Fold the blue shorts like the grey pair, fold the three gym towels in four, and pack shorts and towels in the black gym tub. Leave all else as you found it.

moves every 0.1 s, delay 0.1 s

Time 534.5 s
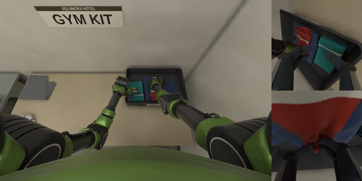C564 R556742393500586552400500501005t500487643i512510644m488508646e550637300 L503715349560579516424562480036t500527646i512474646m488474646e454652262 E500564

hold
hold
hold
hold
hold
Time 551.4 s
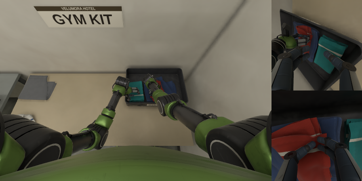C564 R546744361500599490400500500003t500488644i512509646m488509645e546637299 L503715349560579516424562480036t500527646i512474646m488474646e454652262 E500564

R499499501
hold
R500499499
hold
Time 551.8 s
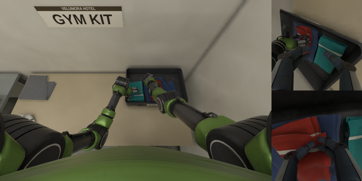C564 R545744362500599490400500500005t500487645i512511646m488509646e545635301 L503715349560579516424562480036t500527646i512474646m488474646e454652262 E500564

Rt500499501
Rm500502501
R500496498t500495500i500505500m500506501
R501494498t500489500i500512500m500513501
R501490497t500485501i500516501m500517501
R502487497t500487500i500513500m500514500
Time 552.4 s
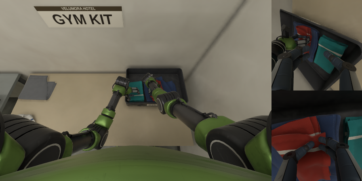C564 R546744362500599490400500500010t500485645i512513646m488512646e546636300 L503715349560579516424562480036t500527646i512474646m488474647e454652262 E500564

R503484496501501502500t500490500i500508500
R506481497503501504500t500496500m500504500
R510480498504502506500t500499500
R513479499505502507500t500501500
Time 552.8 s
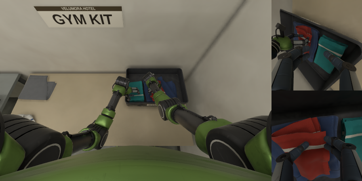C564 R546738361498600491400498501040t500470645i512527646m488527646e548641292 L503715349560579516424562480036t500527646i512474646m488474647e454652262 E500564

R517479500505502508500
R519480501505501508500
R521482501505502508500
R521484502504502508500
